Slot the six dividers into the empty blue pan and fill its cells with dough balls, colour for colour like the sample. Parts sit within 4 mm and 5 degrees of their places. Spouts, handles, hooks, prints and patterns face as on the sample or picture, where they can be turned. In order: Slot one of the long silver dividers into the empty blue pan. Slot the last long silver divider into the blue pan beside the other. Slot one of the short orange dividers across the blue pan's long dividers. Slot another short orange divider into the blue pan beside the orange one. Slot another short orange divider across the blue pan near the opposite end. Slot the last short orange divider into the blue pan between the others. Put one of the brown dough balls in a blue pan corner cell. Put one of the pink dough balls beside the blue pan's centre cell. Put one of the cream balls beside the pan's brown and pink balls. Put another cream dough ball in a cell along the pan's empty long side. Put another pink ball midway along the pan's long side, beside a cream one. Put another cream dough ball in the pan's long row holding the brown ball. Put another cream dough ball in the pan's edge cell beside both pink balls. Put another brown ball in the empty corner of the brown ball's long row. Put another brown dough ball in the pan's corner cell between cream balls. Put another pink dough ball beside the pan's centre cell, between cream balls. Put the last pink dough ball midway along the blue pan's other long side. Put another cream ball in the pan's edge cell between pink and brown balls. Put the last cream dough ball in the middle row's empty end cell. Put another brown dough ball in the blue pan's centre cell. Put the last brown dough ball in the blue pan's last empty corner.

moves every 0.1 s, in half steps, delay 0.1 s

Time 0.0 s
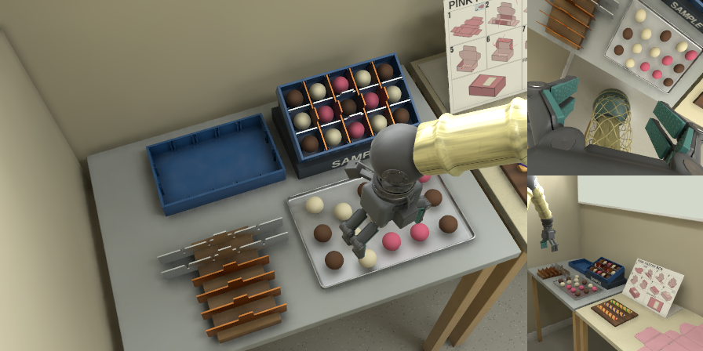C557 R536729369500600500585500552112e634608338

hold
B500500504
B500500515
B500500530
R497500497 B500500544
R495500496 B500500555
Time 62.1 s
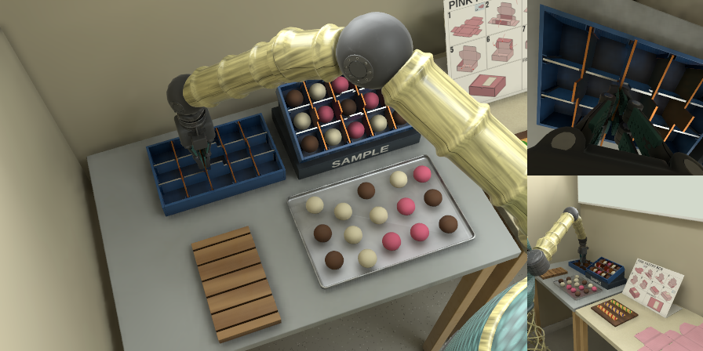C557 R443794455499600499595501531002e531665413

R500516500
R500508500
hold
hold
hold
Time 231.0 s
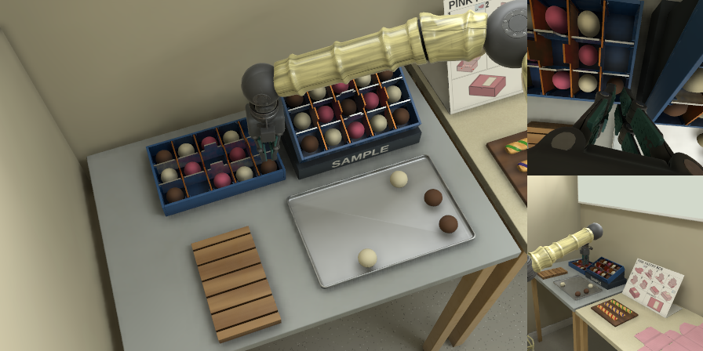C557 R484779451499600502599501512011e598685439

R559474431498500499540e557462505
R569488421498498499540e559464506
R571496415498498499529e557470505
R571500413e553474504
R573500414e550476501
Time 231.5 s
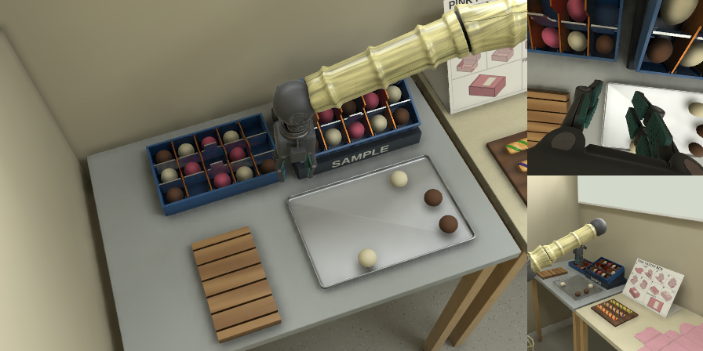C557 R501774431499600501599501513052e613675440

R573500414e546478500
R574502412e542480499
R573500414e540480498
R571502413e535482496
R571502413499498497500e530484497
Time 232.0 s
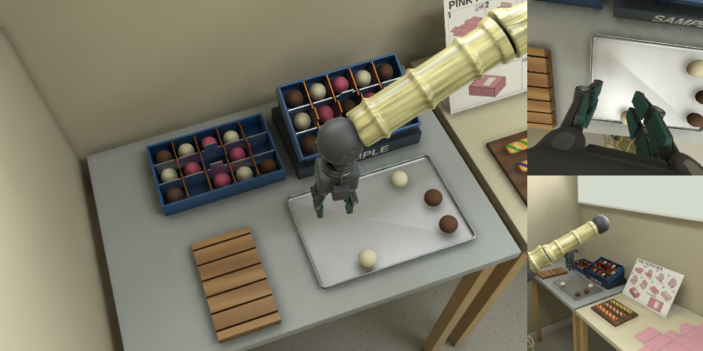C557 R521774407498600501599501513052e626668440

R571504413e525484495
R564520424e515494498
R553540437e499506502
R533562462e482520509
R511572485e471530512
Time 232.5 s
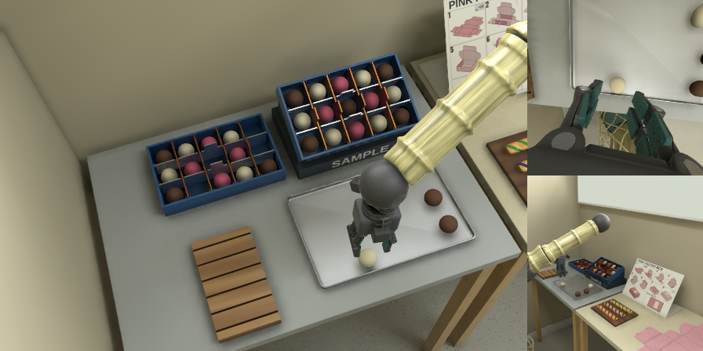C557 R538780387499600502599501514052e631665439

R502560494e476528511
R501538498500500500500e484518505
R501516498
hold
hold
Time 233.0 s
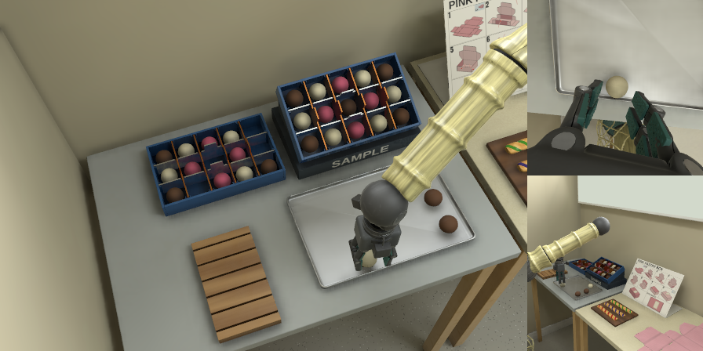C557 R539792386499600501599500514052e625671441

R500500500
R500502500
R500514500
R500530500
R500538500
R500536500e487524508
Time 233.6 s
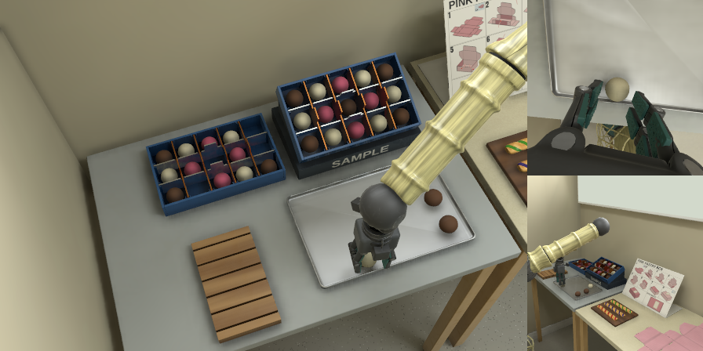C557 R539798386500600501599500514052e623673442

R498524499
R501514498
hold
hold
R501502498500500500490
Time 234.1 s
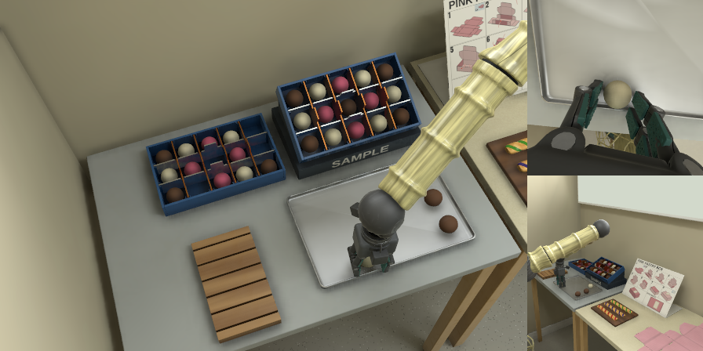C557 R539801386499600501599500514052e621676443

R501502498500500500490
R501502498500500500490
R498502499500500500496
hold
hold
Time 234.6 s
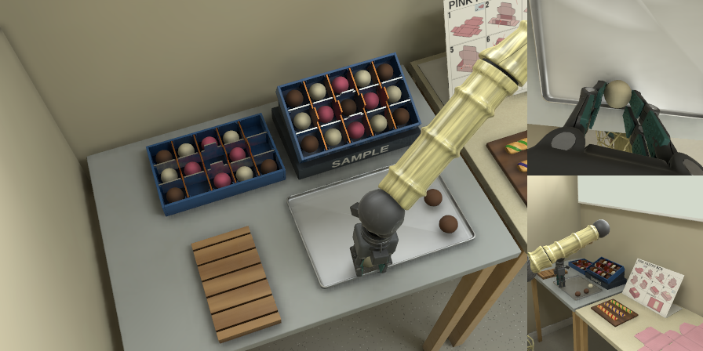C557 R539801386500600501599500514040e621676443

R500500500
R500492500
R500476500
R498452499502500501497
R493436502502500501496e524470491
